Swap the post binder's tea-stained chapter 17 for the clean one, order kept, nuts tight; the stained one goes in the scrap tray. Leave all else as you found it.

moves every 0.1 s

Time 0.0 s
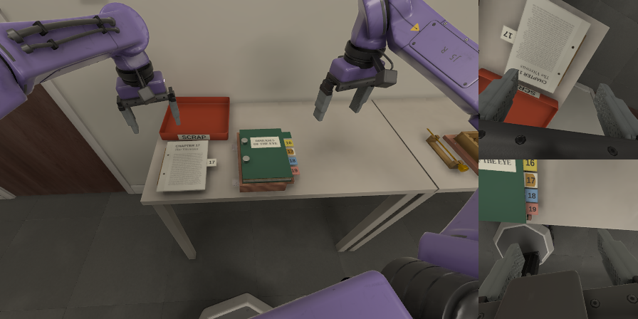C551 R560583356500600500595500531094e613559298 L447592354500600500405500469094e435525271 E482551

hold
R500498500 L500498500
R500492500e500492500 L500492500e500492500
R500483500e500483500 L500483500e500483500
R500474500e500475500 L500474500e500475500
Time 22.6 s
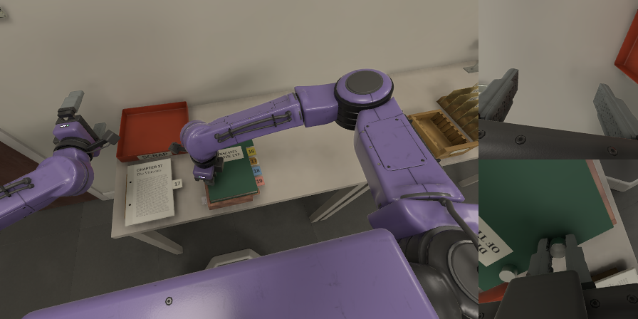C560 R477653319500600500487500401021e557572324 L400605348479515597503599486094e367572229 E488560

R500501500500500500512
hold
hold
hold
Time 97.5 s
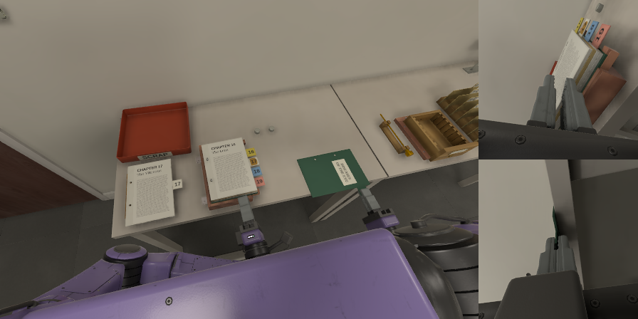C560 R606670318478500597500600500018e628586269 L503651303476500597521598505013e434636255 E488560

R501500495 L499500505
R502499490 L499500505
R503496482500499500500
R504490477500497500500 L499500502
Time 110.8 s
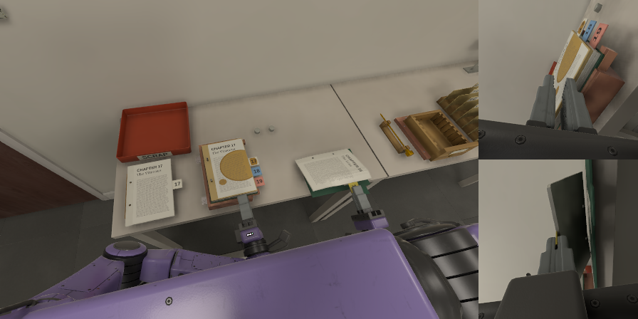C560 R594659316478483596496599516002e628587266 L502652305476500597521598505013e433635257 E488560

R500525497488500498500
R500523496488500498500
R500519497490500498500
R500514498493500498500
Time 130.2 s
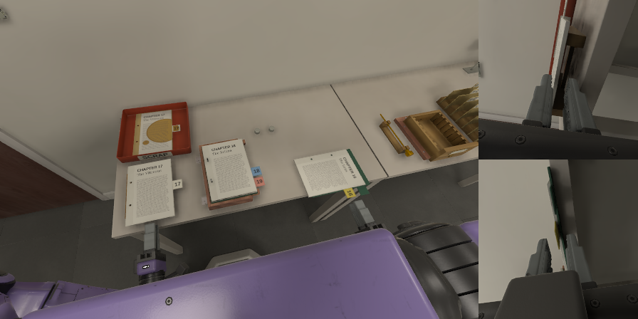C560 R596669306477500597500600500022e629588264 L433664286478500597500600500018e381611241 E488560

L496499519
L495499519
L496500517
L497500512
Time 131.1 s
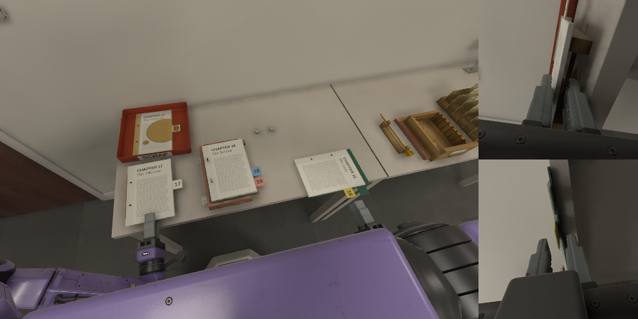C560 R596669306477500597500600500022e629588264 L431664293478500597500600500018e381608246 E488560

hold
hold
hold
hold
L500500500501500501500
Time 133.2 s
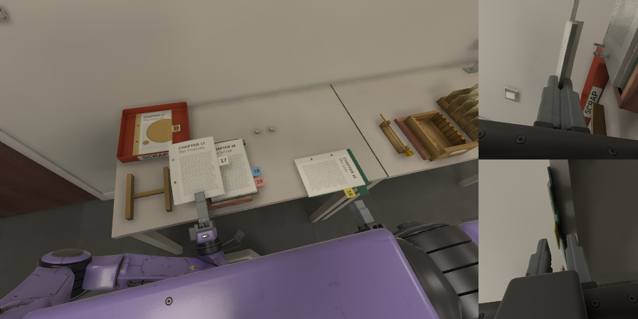C560 R596669306477500597500600500022e629588264 L474645306477475594494597524004e405628252 E488560

L563499518
L554502515498501500500
L543506512497500500500
L531511508496500499500
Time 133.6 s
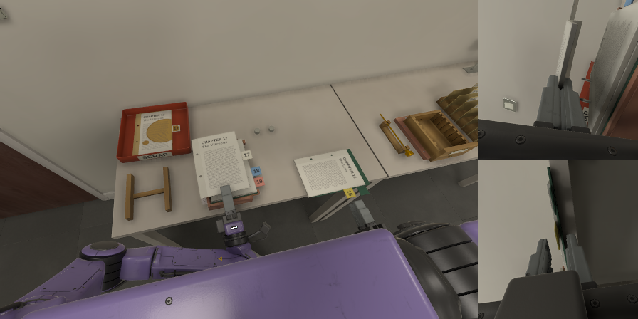C560 R596669306477500597500600500022e628588264 L489645310477476594494597523004e422633256 E488560

L522514506
L514513504497501499500
L508510502
L504505501498501500500
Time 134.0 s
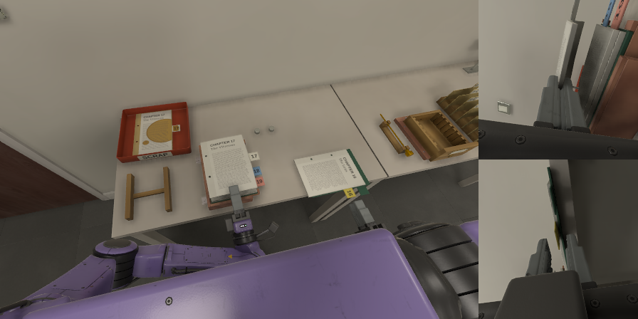C560 R596669306477500597500600500022e629588264 L495649312477480595495598520004e428634258 E488560

hold
hold
L500500500
hold
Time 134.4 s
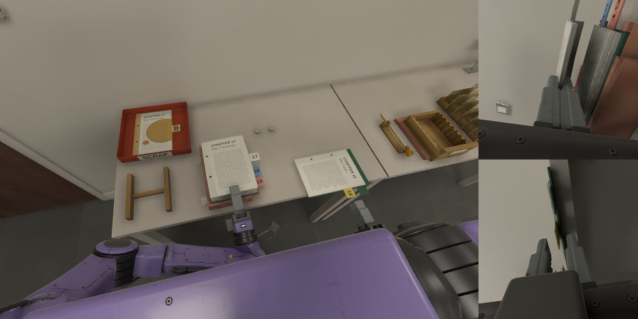C560 R596669306477500597500600500022e629588264 L496650312477480595495598519004e428634258 E488560

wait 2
L500501500
L499502501
L499503501500499500500
L499504501499499500500
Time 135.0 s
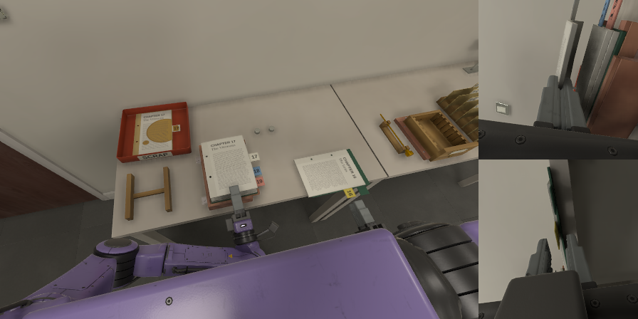C560 R596669306477500597500600500022e629588264 L495650312477480595495598519004e429634258 E488560

L500505501498499499500
L500506500497500499500
L500506500496500499500
L500505500493500499500
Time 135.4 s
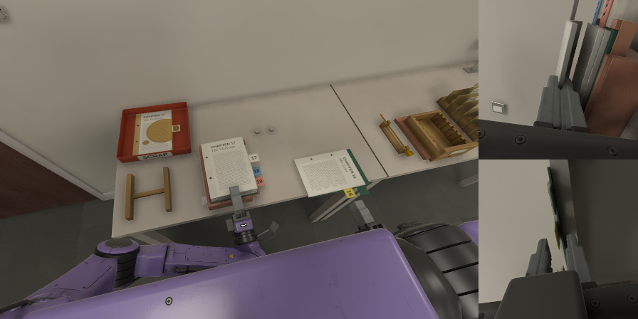C560 R596669306477500597500600500022e629588264 L495652312476484596496599516004e429634258 E488560

L500504500491500498500
L500503500489500497500
L500502499489500497500
L500502499489500497500
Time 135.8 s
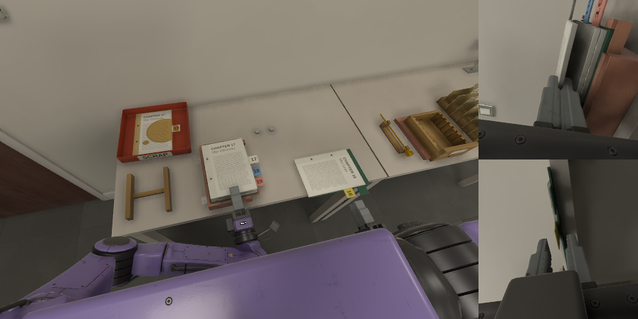C560 R596669306477500597500600500022e629588264 L495653312476496597499600504004e428633259 E488560

L500502499490500498500
L500501500492500498500
L500501500494500499500
L499500500497500499500
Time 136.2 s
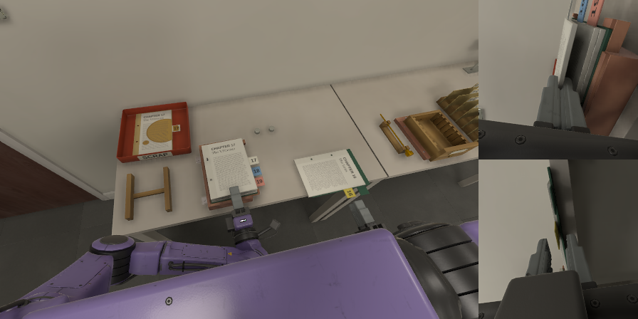C560 R596669306477500597500600500022e629588264 L496654312476505597501600495004e427633260 E488560

hold
hold
L500500500
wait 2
R498500502 L500500500500500500510
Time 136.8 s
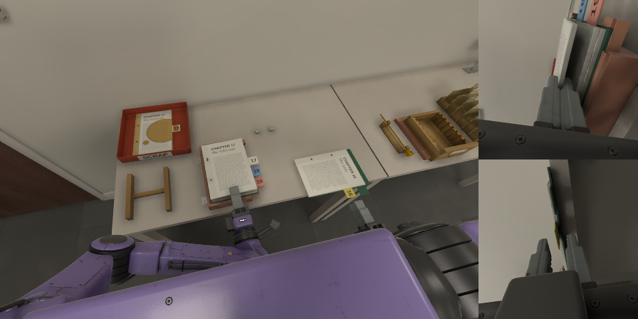C560 R596669306477500597500600500022e629588264 L495654312476506597501600494004e427633260 E488560

R497500505 L500500500500500500509
R495499511 L500500498
R494499516500501500500 L501501496
R494499520 L502501491
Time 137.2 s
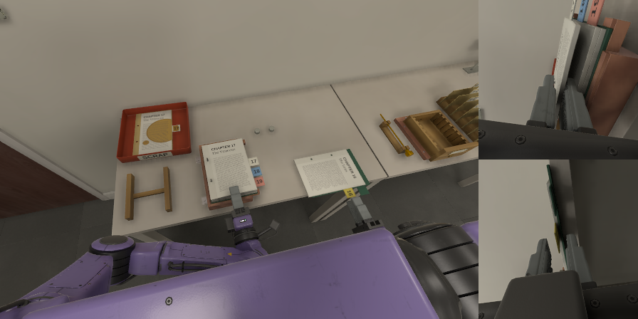C560 R594669310478500598500600500022e629588265 L496654312476506597501600495013e427633260 E488560

R494500521 L503500487
R496499518 L504499482
R497499513 L505498478
L506494474
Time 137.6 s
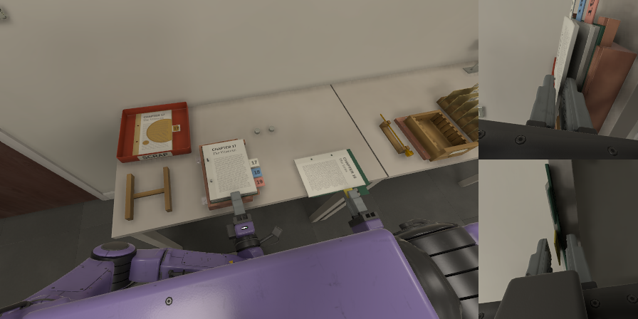C560 R593669315478500598500600500022e628588266 L497653306476506597501600494013e427635256 E488560

R499500503500500500478 L506491472500500500540
L507488470500500500540
R500500500 L507486470500500500540
R500497500502500501500 L507486472500500500540
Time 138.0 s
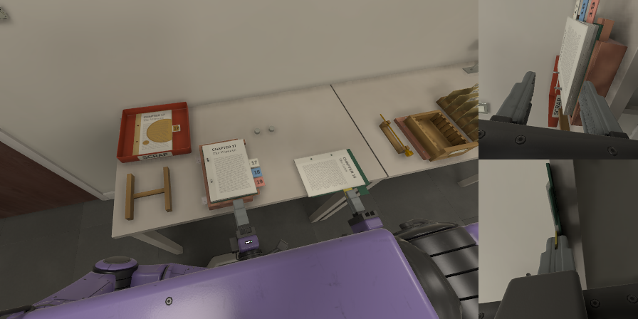C560 R593669316478500598500600500002e628588266 L499650297476506597501600494071e429638249 E488560

R500492500504500501500 L506487475500500500539
R500484502508500502500 L504491481
R500476503512500502500 L503494487
R499471503514500503500 L501496493
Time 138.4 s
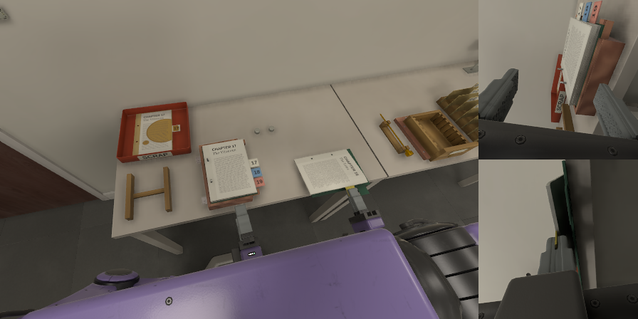C560 R593665316478493597498600507002e628588266 L500647291476506597501600494094e430640242 E488560

R499470503515500503500
R499475502513500503500
R500481501510500502500
R500489500506500501500
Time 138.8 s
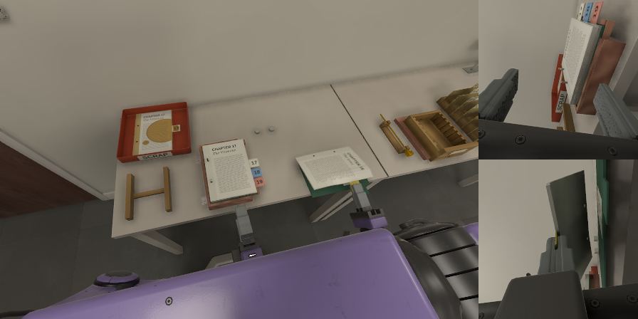C560 R593656317479478595495598521002e628588266 L501646290476506597501600494094e430640242 E488560

hold
hold
hold
R499494500
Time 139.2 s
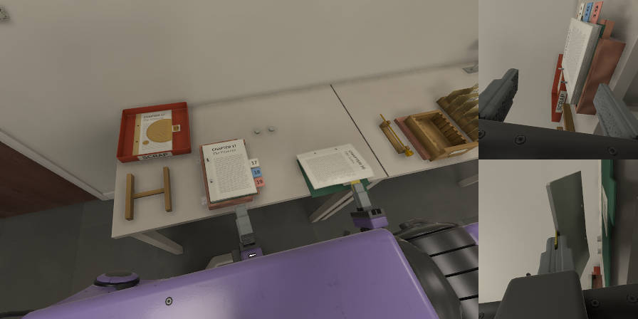C560 R593655317479476595495597524002e628588266 L501646290476506597501600494094e430640242 E488560

R499487501501499500500
R495478504501497500500
R490473509501493500500
R481474518500488500500
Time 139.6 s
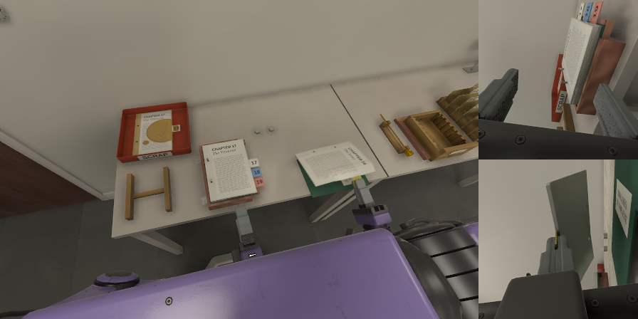C560 R591648318475475594494597524002e629583267 L501646290476506597501600494094e430640242 E488560

R473478527500482500500
R467484533500478500500
R464487536500476500500
R463489536500475500500
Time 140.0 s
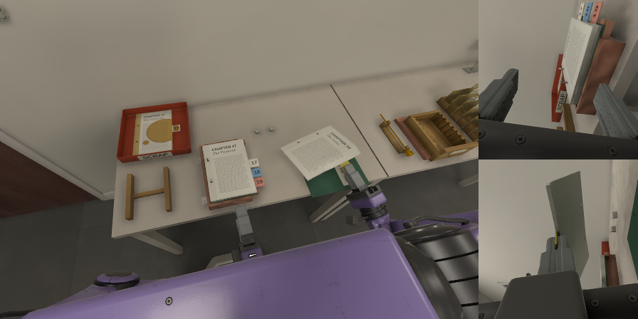C560 R581643329454475585488597522002e630577268 L501646290476506597501600494094e430640242 E488560

R462490536500474500500
R462490536500474500500
R462490536500475499500
R462491534499475499500
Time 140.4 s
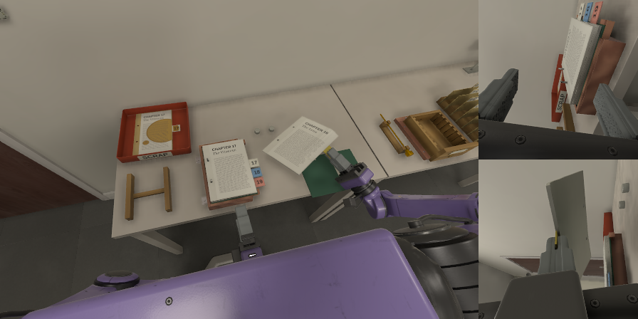C560 R570640338434474571483597519002e629579270 L501646290476506597501600494094e430640242 E488560

R460492531499475499500
R456494524499475500500e492526510
R451495517500475500500
R448497511500475500500
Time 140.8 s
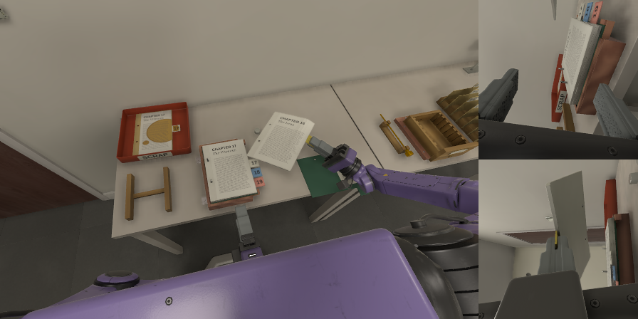C560 R556638347417475549478597513002e627586274 L501646290476506597501600494094e430640242 E488560

R446498508500475500500
R445498507500475500500
R445498506500475499500
R445498506500475499500
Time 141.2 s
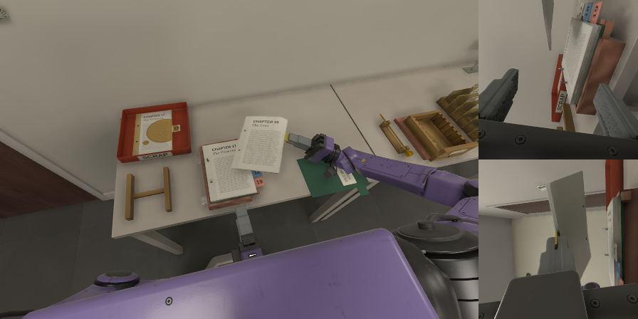C560 R536637349405475520475597506002e621596280 L501646290476506597501600494094e430640242 E488560

R446498505500475499500
R447499503500476499500e465526532
R449501501499477499500
R453504495500480499500
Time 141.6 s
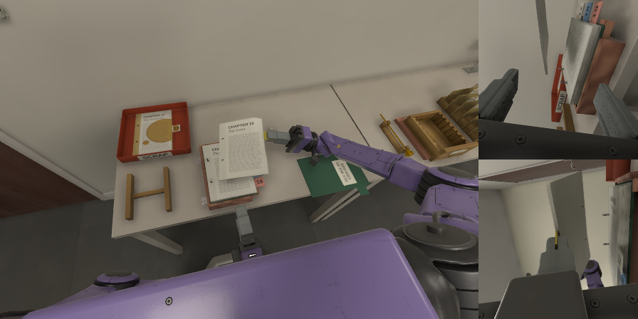C560 R520637350403475493476597499002e610604291 L501646290476506597501600494094e430640241 E488560

R458507490500482498500
R466511486500486497500
R475512487500490496500
R485512491
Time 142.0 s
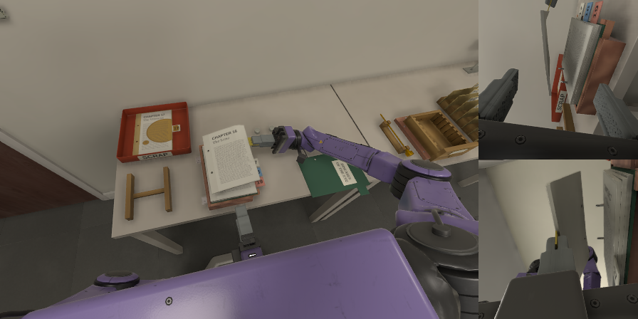C560 R509640346405478478479598495002e601608298 L501646290476506597501600494094e430640241 E488560

R492509495501497498500
R497506498
R499503499
hold
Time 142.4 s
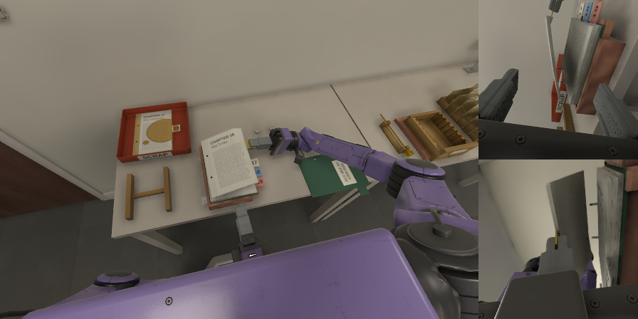C560 R508642345405480477480598496002e599609298 L501646290476506597501600494094e430640241 E488560

hold
hold
R500500500
R499500500500501500500
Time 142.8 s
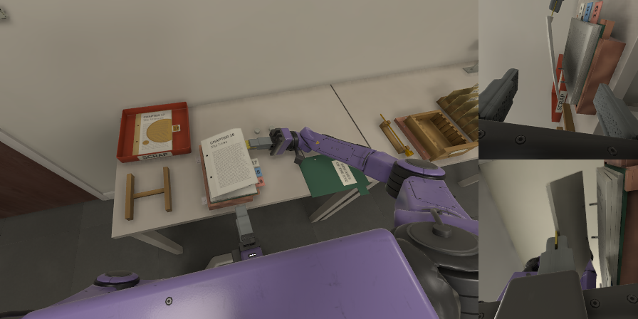C560 R508642345405480477480598496002e599609298 L501646290476506597501600494094e430640242 E488560

R498501499
R498502499
R499504499499501500500
R499506500
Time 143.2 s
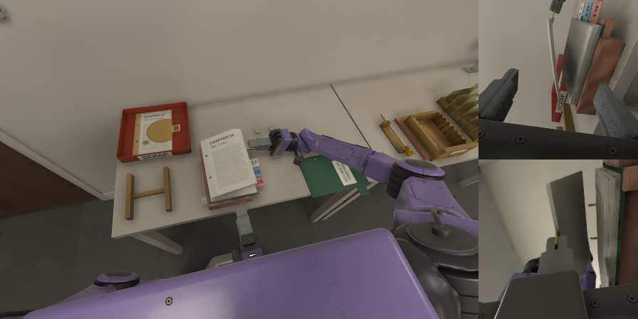C560 R507643345405480477480598496002e599609298 L501646290476506597501600494094e430640242 E488560

R499508500
R500509500500500499500
R500511500501500497500
R501513500502500494500
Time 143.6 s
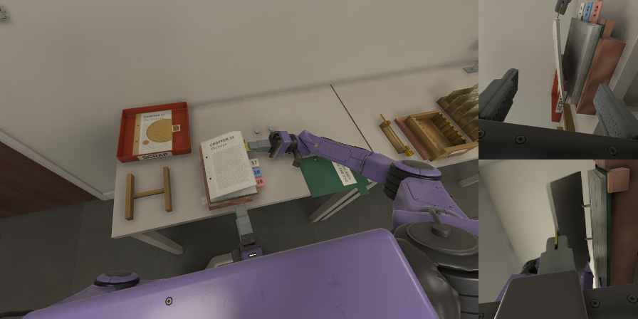C560 R507646345404482478482598496002e598610298 L501646290476506597501600494094e430640242 E488560

R502515500502500491500
R503517501502500489500
R503518500502500489500
R503518501502500490500
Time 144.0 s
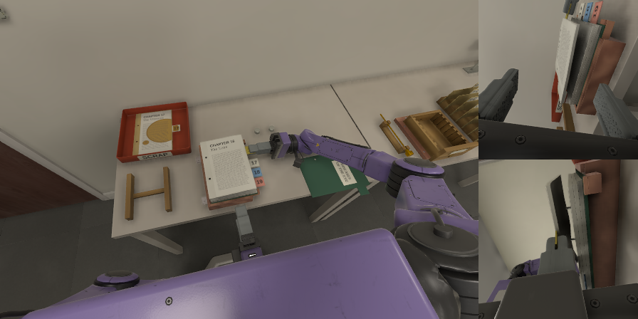C560 R508652345403493478493600498002e599609299 L501646290476506597501600494094e430640242 E488560

R502516500502500492500
R501512500502500494500
hold
R500503500
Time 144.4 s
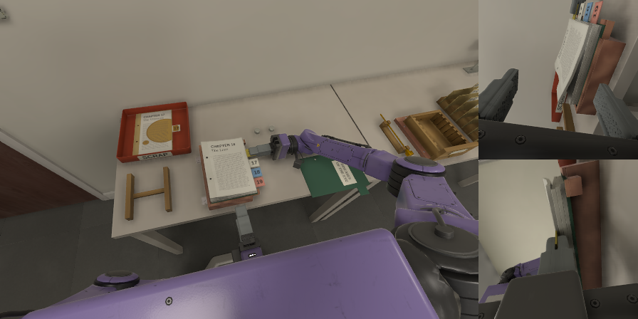C560 R508655346403499478499600500002e599608299 L501646290476506597501600494094e430640242 E488560

R500501500500500499500
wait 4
R500501501
hold
R500501502500499500500
hold
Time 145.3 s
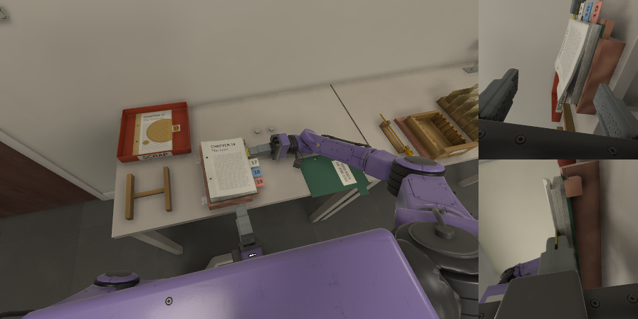C560 R508655346403500477500600500002e598608300 L501646290476506597501600494094e430640242 E488560

hold
R500501501500500499500
hold
hold
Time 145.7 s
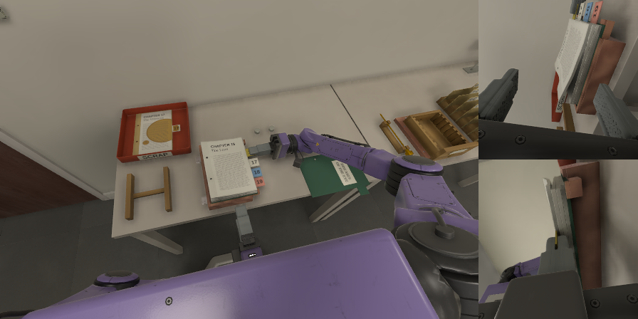C560 R508655346403500476500600500002e598608300 L501646290476506597501600494094e430640242 E488560

hold
hold
R501501500
hold
R502501500
R502501499500501500500
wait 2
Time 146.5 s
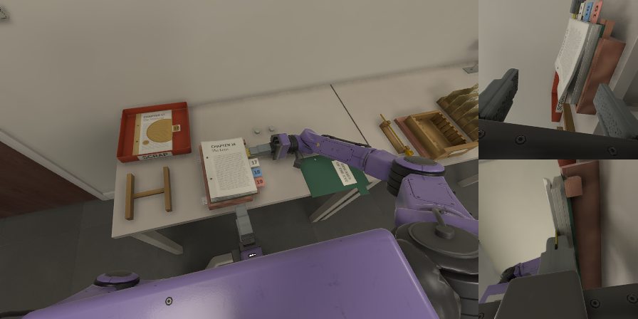C560 R508655346403499477499600500002e599608300 L501646290476506597501600494094e430640242 E488560

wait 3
R502501500
hold
hold
R502501500
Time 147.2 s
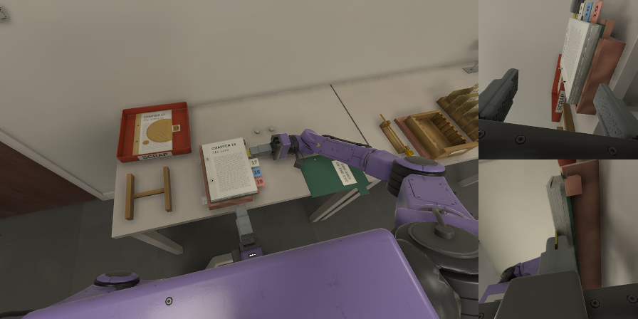C560 R509655346403499477499600500002e599608300 L501646290476506597501600494094e430640242 E488560

hold
hold
R501501501500500499515
hold
hold
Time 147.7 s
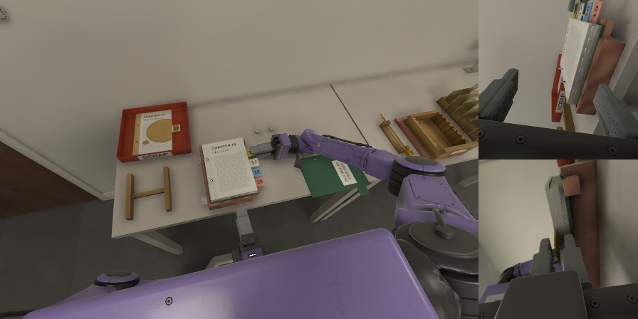C560 R509656346403500477500600500017e599608300 L501646290476506597501600494094e430640242 E488560

hold
R502499500
R505499501e501502497
R512499502
R520498503
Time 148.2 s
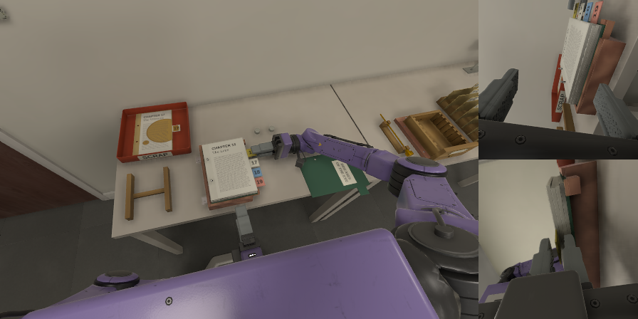C560 R511656346403500477500600500017e599608299 L501646290476506597501600494094e430640242 E488560

R529495503
R538490502
R544487499500503500505
R546487494500507500500
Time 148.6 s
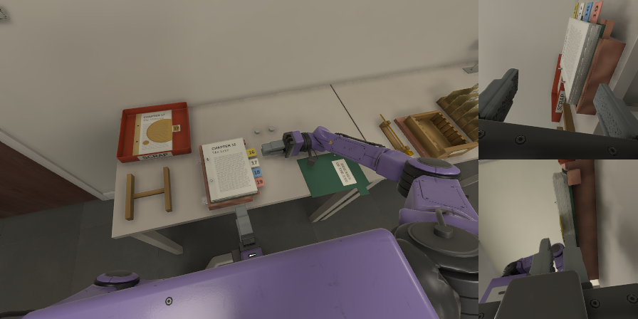C560 R521653347402501478501600500022e604605297 L501646290476506597501600494094e430640242 E488560

R546490488500513501500
R546494482500518501500
R545498478500522500500
R545500477500523500500
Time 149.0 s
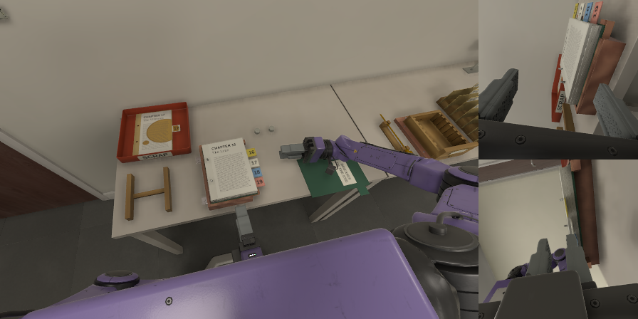C560 R536651342400500495500600500022e617597286 L501646290476506597501600494094e430640242 E488560

R545500477500524500500
R545501477500524500500
R545501477500524500500
R546501476500524500500
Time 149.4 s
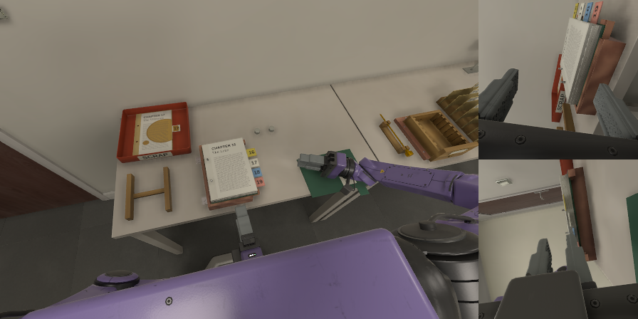C560 R551651335402500522500600500022e626585275 L501646290476506597501600494094e430640242 E488560

R546500476500524500500
R547500476500524500500
R547500476500524500500
R548501476501524500500
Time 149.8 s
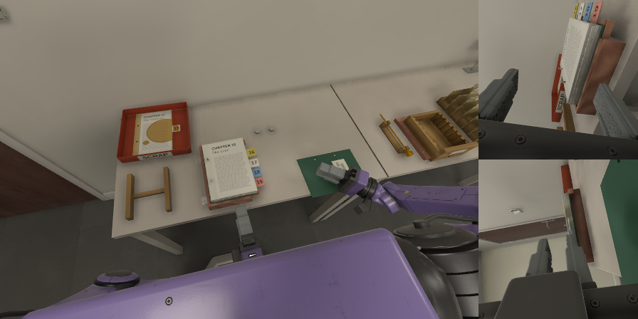C560 R566651328412501547500600500022e630575269 L501646290476506597501600494094e430640242 E488560

R548501476501524500500
R548501476501524501500
R549500476500524501500
R549500475500525501500e500491498 Le500501500
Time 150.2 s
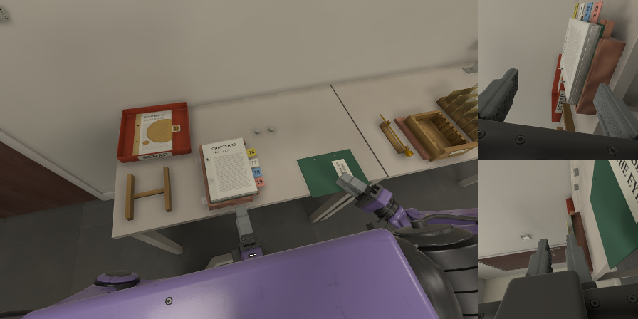C560 R581651320428500569500600500022e630569267 L501646290476506597501600494094e430640242 E488560

R549501475500525500500
R547503476500525500500
R543508480501524500500
R538515484500524500500
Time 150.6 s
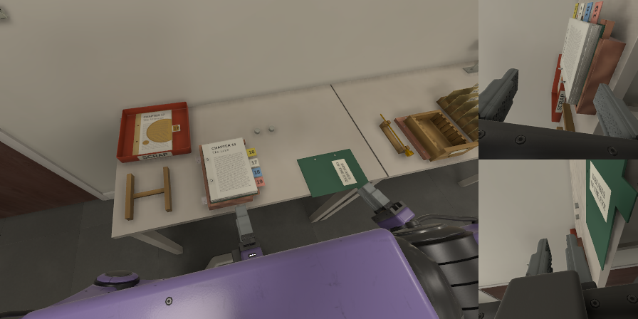C560 R597652312449500586500600500022e631568266 L501646290476506597501600494094e430640242 E488560

R531523489500523500500
R525529493500522500500
R518533496501518500500
R512535498501513501500
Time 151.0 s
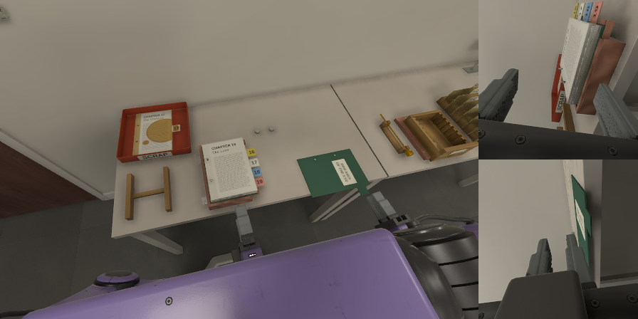C560 R606660309471500596501600500022e630577266 L501646290476506597501600494094e430640242 E488560

R506533499
R503526500
R500517500499501500500
R500509500
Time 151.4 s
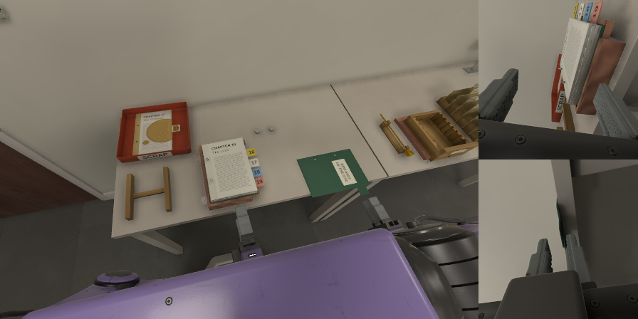C560 R608669309477499597500600501022e628587267 L501646290476506597501600494094e430640242 E488560

hold
hold
hold
R499500503
R499500506
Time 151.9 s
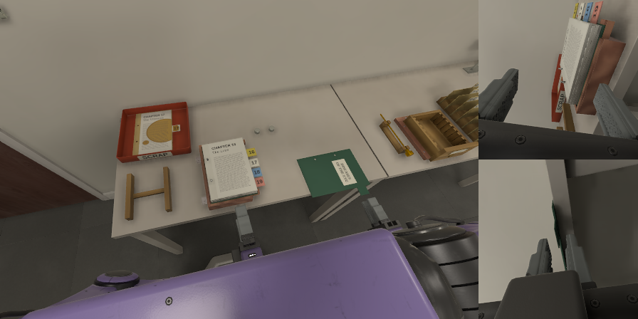C560 R608670309477500597500600500022e628587267 L501646290476506597501600494094e430640242 E488560

R498500512
R497500517
R496499521
R496500521
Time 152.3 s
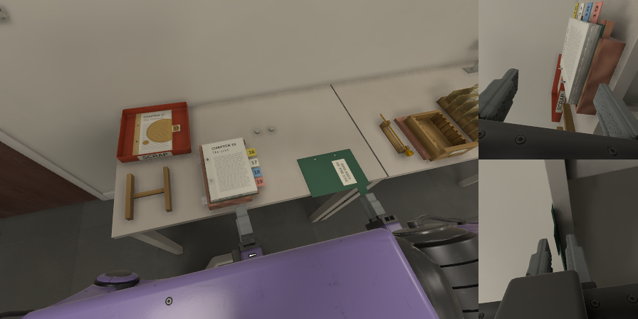C560 R607670313477500597500600500022e628587268 L501646290476506597501600494094e430640242 E488560

R496500518
R497500513
hold
hold
